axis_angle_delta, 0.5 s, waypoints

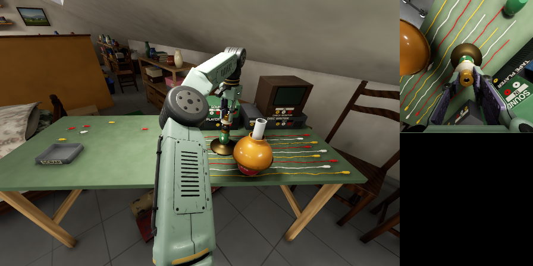R 851 -168 970, 0 0 -100, 80 60 0, 27. Base. Camera 244 -5 1307, 81 -5 -58, -6 -100 0

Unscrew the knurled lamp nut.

rotation: 0.00 0.00 -1.00 3.4; gripper: 4.0
base: 0.0 0.0 0.0
